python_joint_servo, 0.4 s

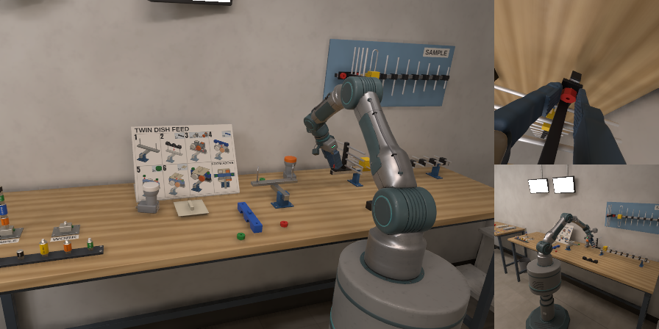R joints 31 43 78 -38 57 96, 546 -464 101, -16 -50 -85, 96 -29 -1, 26. Torso joints 164. Base. Camera -313 943 631, 67 -67 -33, -69 -72 5
arm.servo_j([0.549, 0.759, 1.361, -0.656, 0.988, 1.677])
arm.gripper.move(0.026)
torso.move(0.164)
base.move(0.000, 0.000, 0.000)

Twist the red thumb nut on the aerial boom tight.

arm.servo_j([0.587, 1.059, 0.777, -0.480, 1.585, 2.128])
arm.gripper.move(0.021)
